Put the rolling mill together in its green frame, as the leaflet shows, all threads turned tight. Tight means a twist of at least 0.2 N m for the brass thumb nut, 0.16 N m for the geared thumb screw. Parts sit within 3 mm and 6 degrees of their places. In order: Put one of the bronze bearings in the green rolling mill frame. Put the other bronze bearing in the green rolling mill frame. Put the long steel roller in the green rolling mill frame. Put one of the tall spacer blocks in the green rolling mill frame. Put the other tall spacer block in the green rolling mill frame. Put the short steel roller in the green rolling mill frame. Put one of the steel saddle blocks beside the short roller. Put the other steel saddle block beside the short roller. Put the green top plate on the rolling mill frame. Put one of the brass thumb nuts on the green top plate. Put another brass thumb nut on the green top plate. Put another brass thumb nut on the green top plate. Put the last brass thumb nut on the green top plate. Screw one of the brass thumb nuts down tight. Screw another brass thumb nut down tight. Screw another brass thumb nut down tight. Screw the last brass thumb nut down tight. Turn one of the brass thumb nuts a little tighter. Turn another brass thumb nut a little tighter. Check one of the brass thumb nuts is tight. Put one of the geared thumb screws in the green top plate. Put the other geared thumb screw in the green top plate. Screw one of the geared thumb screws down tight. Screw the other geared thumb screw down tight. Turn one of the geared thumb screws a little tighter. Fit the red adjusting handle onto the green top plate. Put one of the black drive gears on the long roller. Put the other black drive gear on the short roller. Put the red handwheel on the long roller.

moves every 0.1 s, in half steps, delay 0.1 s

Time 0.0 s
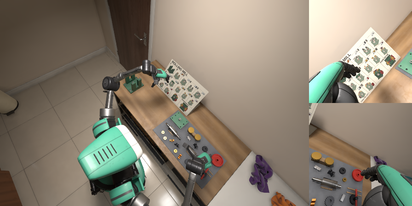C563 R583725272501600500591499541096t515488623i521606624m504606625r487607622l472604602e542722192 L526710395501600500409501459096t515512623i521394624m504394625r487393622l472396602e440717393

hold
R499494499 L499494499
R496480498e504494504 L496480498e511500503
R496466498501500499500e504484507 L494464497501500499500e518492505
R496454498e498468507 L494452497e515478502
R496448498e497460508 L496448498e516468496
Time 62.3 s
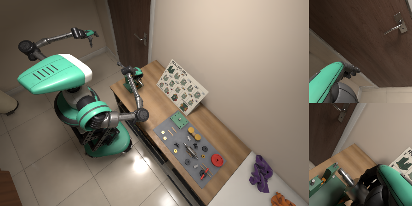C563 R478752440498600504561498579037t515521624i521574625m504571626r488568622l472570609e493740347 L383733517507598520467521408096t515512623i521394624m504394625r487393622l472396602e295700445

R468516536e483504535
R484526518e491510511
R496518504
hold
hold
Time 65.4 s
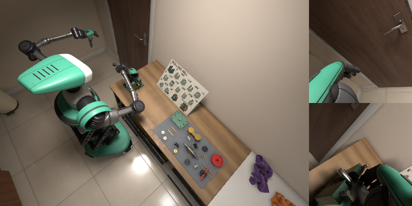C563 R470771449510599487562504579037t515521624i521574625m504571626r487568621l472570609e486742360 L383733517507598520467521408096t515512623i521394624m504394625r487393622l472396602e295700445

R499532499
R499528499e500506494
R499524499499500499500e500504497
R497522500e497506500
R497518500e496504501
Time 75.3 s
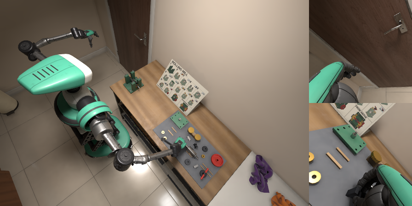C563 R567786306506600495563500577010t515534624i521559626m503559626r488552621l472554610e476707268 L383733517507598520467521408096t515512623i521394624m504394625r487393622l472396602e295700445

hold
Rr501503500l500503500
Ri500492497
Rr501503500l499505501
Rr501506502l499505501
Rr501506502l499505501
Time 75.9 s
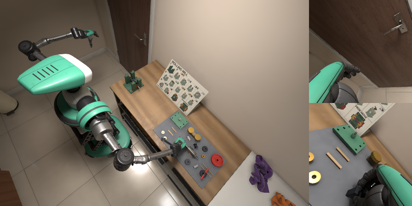C563 R567786306506600495563500577010t516534625i521559626m503559626r489555621l472558610e476707268 L383733517507598520467521408096t515512623i521394624m504394625r487393622l472396602e295700445

Rr500506502l499506501
Ri499493498m501494497r500506502l500506501
Rr500506501l500506501
Rr500505501l500506500
hold
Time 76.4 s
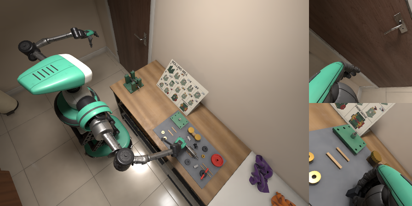C563 R567786306506600495563500577010t516534624i521560626m504559626r489565624l472567612e476707268 L383733517507598520467521408096t515512623i521394624m504394625r487393622l472396602e295700445

hold
R499476501r500509500l501512499
R496452507l501512499
R481434529500494500500r499509500l502512498
R464428552499486501500r499510500l502512497
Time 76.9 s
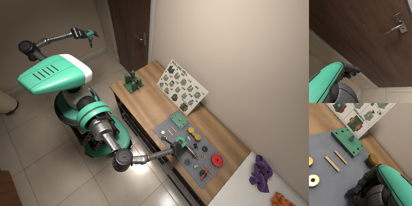C563 R566780307506600495563500578010t516534624i521560626m504559626r489574625l472581610e475705267 L383733517507598520467521408096t515512623i521394624m504394625r487393622l472396602e295700445

R452424572497480503500r499510500
R445424581497478503500r500510499l500506498
R442426584497478503500
R442426584498478504500
R442426584498478504500
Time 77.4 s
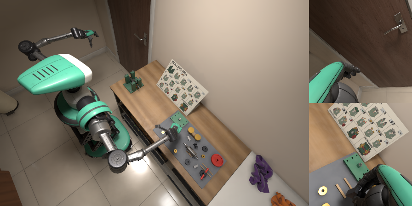C563 R553760327506600493548503588010t516534625i521560626m504559626r488588624l473591607e470699265 L383733517507598520467521408096t515512623i521394624m504394625r487393622l472396602e295700445

R442428584498478504500
R442432587498478504500
R440436588497476503500
R437448594496476504500
R433464598496474504500
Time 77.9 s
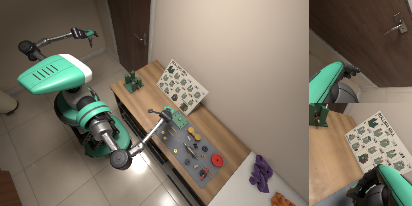C563 R537743350505600491528507596010t516534625i521560626m504559626r488588624l473591607e474701267 L383733517507598520467522408096t515512623i521394624m504394625r487393622l472396602e295700445

R431480599497474503500
R430490601497474503500
R430496604497474503500e560558576
R428498605496472501500
R427498603496472501500
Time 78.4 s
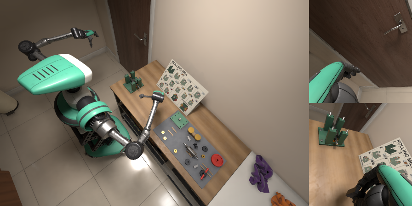C563 R518739377505599489505511599010t516534625i521560626m504559626r488588624l473591607e489716282 L383733517507598520467522408096t515512623i521394624m504394625r487393622l472396602e295700445

R428500602496472501500
R428500602496474501500
R427500603497474500500
R428502602497474500500
R428504602497472500500
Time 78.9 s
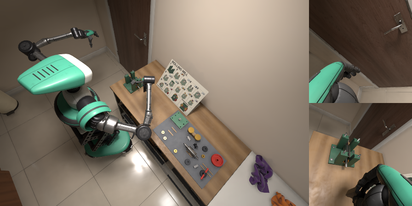C563 R499739405507599486480516597010t516534625i521560626m504559626r488588624l473591607e500726312 L383733517507598520467522408096t515512623i521394624m504394625r487393622l472396602e295700445

R428510602496472498500
R428514602496474498500e492494611
R428516599497474500500
R430516601497474500500
R430518601497474500500
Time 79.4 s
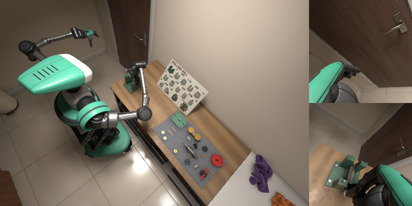C563 R480743432512598483457520588010t516534625i521560626m504559626r488588624l473591607e500726342 L383733517507598520467521408096t515512623i521394624m504394625r487393622l472396602e295700445

R428520599497474497500
R434520594499476499500
R440524583499478499500
R461534555500486500500
R482542528500492500500
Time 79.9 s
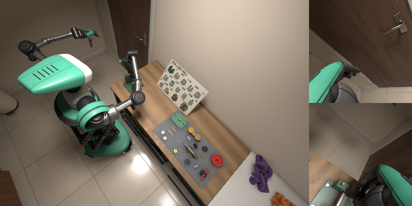C563 R463749456517597482439525575010t516534624i521560626m504559626r488588624l473591607e487723369 L383733517507598520467521408096t515512623i521394624m504394625r487393622l472396602e295700445

R497530508
R501510501503500500500
hold
R501498499
hold
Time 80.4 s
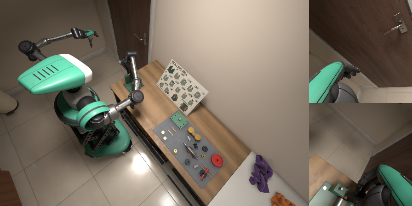C563 R462754458518597483438524574010t516534625i521560626m504559626r488588624l473591607e484725372 L383733517507598520467521408096t515512623i521394624m504394625r487393622l472396602e295700445

R501504499498494504500
R503508500496488507500
R500508500
R500504500
R500504500
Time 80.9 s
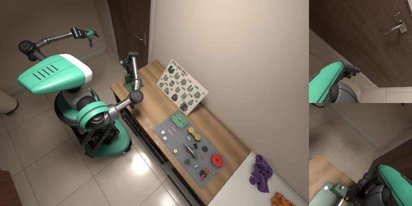C563 R462755458515597482433524570010t516534625i521560626m504559626r488588624l473591607e483726373 L383733517507598520467521408096t515512623i521394624m504394625r487393622l472396602e295700445

R501506499
R503504500
R504502504
hold
R499502501
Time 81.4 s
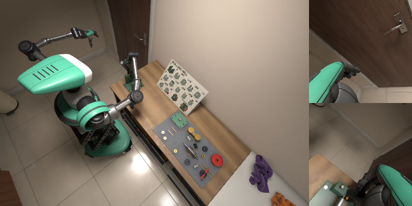C563 R463757459515597482433524570010t516534625i521560626m504559626r488588624l473591607e483726373 L383733517507598520467521408096t515512623i521394624m504394625r487393622l472396602e295700445

R496502501
hold
R499502499506498503500
R503504494512498508500
R506506489521498511500e526526457
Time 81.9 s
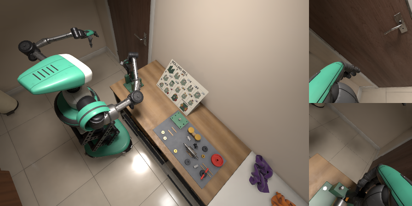C563 R462758459514598485432521570010t516534624i521560626m504559626r488588624l473591607e483727373 L383733517507598520467521408096t515512623i521394624m504394625r487393622l472396602e295700445

R506508486524500511500
R505504490515500508500
R502502496
hold
hold
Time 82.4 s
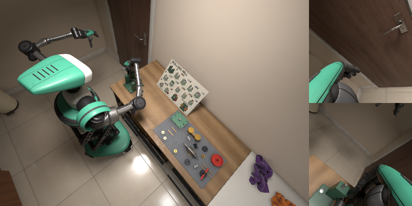C563 R463759457508600497431507572010t516534624i521560626m504559626r488588624l473591607e488733364 L383733517507598520467521408096t515512623i521394624m504394625r487393622l472396602e295700445

R502504496504500502500
R502510493510500505500
R503520494510500505500
R502528496507500504500
R501534499
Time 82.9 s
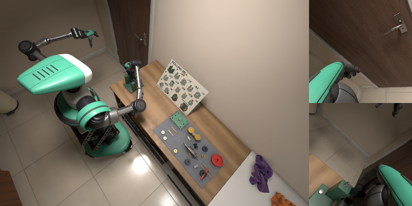C563 R463762457506600503431502572010t516534624i521560626m504559626r488588624l473591607e488736361 L383733517507598520467521408096t515512623i521394624m504394625r487393622l472396602e295700445

R501536499
R500536500
R501532499
R501524499
R500518500
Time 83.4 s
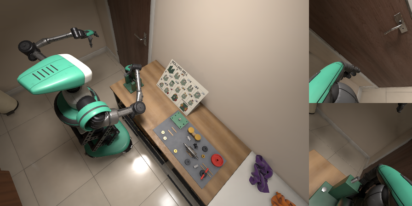C563 R463772457505600504431501572010t516534624i521560626m504559626r488588624l473591607e488741359 L383733517507598520467521408096t515512623i521394624m504394625r487393622l472396602e295700445

R500510500
Rr499509498
hold
Rr499509498
Rt500510497i500494498m500496498r500503499
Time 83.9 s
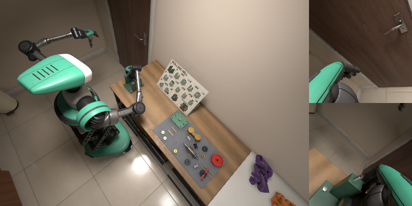C563 R463773457505600504431501572010t516534624i521560626m504559626r488596622l473591607e487742358 L383733517507598520467521408096t515512623i521394624m504394625r487393622l472396602e295700445

Rt500503499i500498499m500498499r500498501
Rt500499500i500501500m500501500r500496501
Rt500499500i500501500m500501500r500498501l500502500
R500500500t500498500i500502500m500502500r500501500l500503500
Rt500498500i500502500m500503500r500502500l501500500
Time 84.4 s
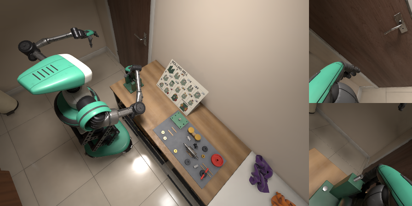C563 R463773457505600504431501572014t516532625i521561626m504560626r487595623l473593607e487742358 L383733517507598520467521408096t515512623i521394624m504394625r487393622l472396602e295700445

Rt500495500i500507500m500507500r500506500l500502499
Rt499494500i500508500m500509500r500508500
Ri500505499m500505499r500506499l499500500
Rr500501499
R500496500r500498499l499496502
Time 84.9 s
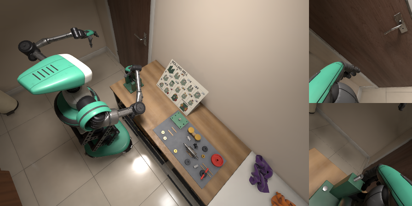C563 R463774457505600504431501572028t515526625i521569626m504569625r487604622l473594607e487742358 L383733517507598520467521408096t515512623i521394624m504394625r487393622l472396602e295700445

R500480500r500497500l500495502
R501458499i500499500r500497500l500494502
R499438499r500496500l500495501
R499430499r500496500l500496500
R500432500r500496500l500496500
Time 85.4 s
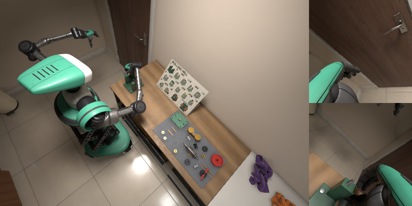C563 R463766457505600504431501572028t515526625i521568625m504569625r487599622l472587609e488739360 L383733517507598520467521408096t515512623i521394624m504394625r487393622l472396602e295700445

R500444500r500496500l500496500
R500466500r500496500l500496500
Rr500495500l500495500
Rr500495500l500495500
Rr500495500l500495500
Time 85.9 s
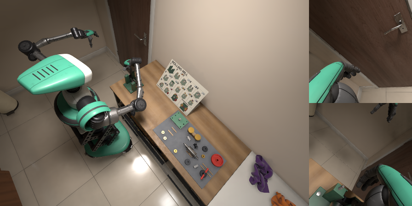C563 R463754457505600504431501572028t515525625i521568625m504569625r488592622l472579609e489734362 L383733517507598520467521408096t515512623i521394624m504394625r487393622l472396602e295700445

Rr500496500l500496500
Rr500496500l500496500
Rr500496500l500496500
R501500501r500496500l500496500
Rr500496500
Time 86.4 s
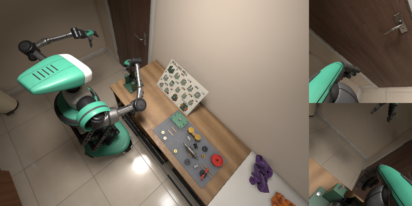C563 R463754457505600504431501572028t515525625i521568625m504569625r488585622l472573609e489734362 L383733517507598520467521408096t515512623i521394624m504394625r487393622l472396602e295700445

R500500500r500495500l500499500
Rr500495500
Rr500495500
Rt500499500i500502501
Rt500491501i501511502m500506501r500493498l500499500
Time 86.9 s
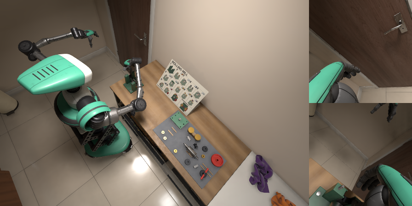C563 R463754457505600504431501572028t515525625i521568625m504569625r488578622l472571609e489734362 L383733517507598520467521408096t515512623i521394624m504394625r487393622l472396602e295700445

Rt500478502i502524502m501518503r501477487l503486495
Rt500469499i502528499m502530501r502467467l507471479
Rt500472497i502525497m502530499r502472454l507471462
Rr502488462l504485461
Ri501507498r501498479l500498476
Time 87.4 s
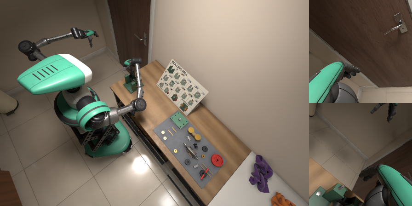C563 R463754457505600504431501572095t515492624i523602625m506601626r490540580l480539579e489734362 L383733517507598520467521408096t515512623i521394624m504394625r487393622l472396602e295700445

Rr500500493l500500491
hold
Rr500500498l500500498
Rl500500498
Rr500500499l500500498
R495488488501506501500t500505501i500490501m500495500l500500498
R483470470500516503500t500511502i500485502m500489500e518494475
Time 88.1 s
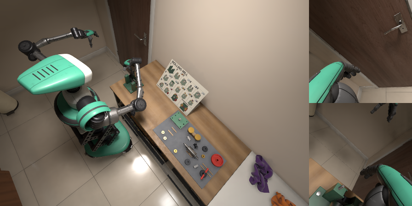C563 R463754457505600504431501572096t515488623i524605624m506606625r490540566l479539561e489734362 L383733517507598520467521408096t515512623i521394624m504394625r487393622l472396602e295700445

R472450449497526506500t500511501i500486501m500488500
R461434435496536507500t500512500i500488500m500488500
R456424426496542507500t500510500i500490500m500488500
R455420422496544507500t500511500i500489500m500488500
R459422421494548508500t500512500i500489500m500488500
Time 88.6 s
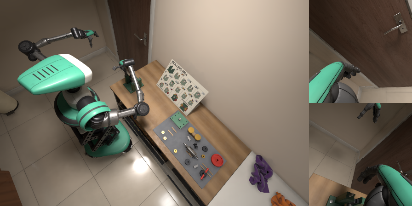C563 R454739441500600501455499590064t515506625i524583626m506587625r490540566l479539560e495731353 L383733517507598520467521408096t515512623i521394624m504394625r487393622l472396602e295700445

R466426420495558510500t500510500i500489500m500488500
R486442426495566513500t500510500i500494500m500490500
R511468441497572514500t500509500i500496500m500495500
R530490453499574514500t500501499i500497499m500498499
R538502459502576514500t501510498i499493499m500493498r500500498l500501498
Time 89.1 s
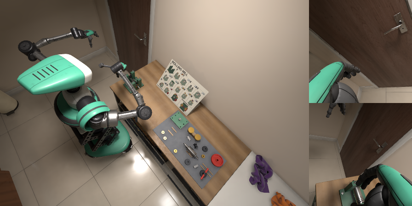C563 R449725424491600502505499600037t515520625i524572626m506572626r490540566l479539560e499724345 L383733517507598520467521408096t515512623i521394624m504394625r487393622l472396602e295700445

R548524472504572513500t500501500i500499500m500499500r499500500l500500499
R563556491504566510500t500509499i500497500m500497500r500500499l501500499
R573582508504556507500t499498501i500503500m500503501r500500501l501500501
R573592520505546506500i500503500
R571596524504538504500
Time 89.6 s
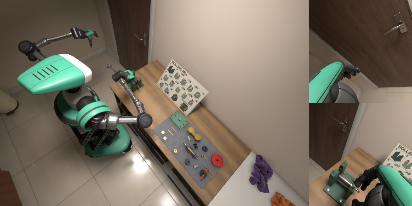C563 R465737420485598516566498575028t515526624i523568625m506569625r490540565l479539559e501728332 L383733517507598520467521408096t515512623i521394624m504394625r487393622l472396602e295700445

R571596527504536504500t500498500e490534471
R568594527506534503500e490530477
R563588524504532502500
R554576520504528502500
R543560517504522502500
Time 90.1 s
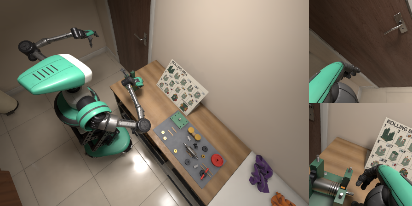C563 R483761426487596524586499551033t515523624i524570625m506571625r490540566l479539560e498738325 L383733517507598520467522408096t515512623i521394624m504394625r487393622l472396602e295700445

R528538510503514500500
R513518505
R501504501500502500500
hold
R500498500
